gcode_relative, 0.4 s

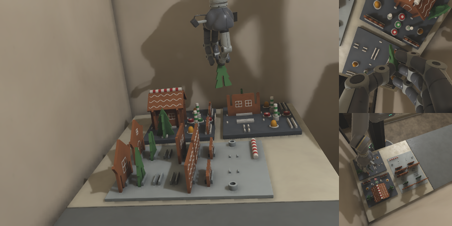R 550 -329 246, 4 -12 -99, 32 -94 12, 2, tips 0 -12 175, 30 7 176, 0 14 179, -30 5 176. Base. Camera 650 856 446, 9 -95 -30, -99 -5 -13

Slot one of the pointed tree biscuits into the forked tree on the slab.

G91 G1 X-51.7 Y-64.2 Z-9.5 A-1.2 B-0.4 C-16.3 S0.0
